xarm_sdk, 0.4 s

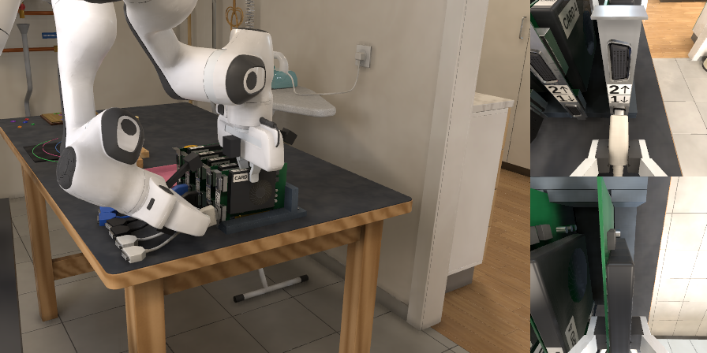R 616 -14 115, 1 1 -100, 13 -99 -1, 16. L 504 -27 45, 86 13 -49, 14 -99 -1, 14. Camera 187 -991 475, 41 85 -32, 91 -42 3
right.set_servo_cartesian([616.3, -13.8, 114.8, -179.3, -0.6, 7.5])
right.set_gripper_position(172)
left.set_servo_cartesian([504.3, -27.3, 45.0, -178.3, -60.4, 6.5])
left.set_gripper_position(153)

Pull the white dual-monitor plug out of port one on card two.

right.set_servo_cartesian([622.0, -14.6, 112.9, -179.1, -1.2, 7.6])
right.set_gripper_position(5)
left.set_servo_cartesian([492.4, -30.6, 44.4, -178.2, -60.0, 6.2])
left.set_gripper_position(2)
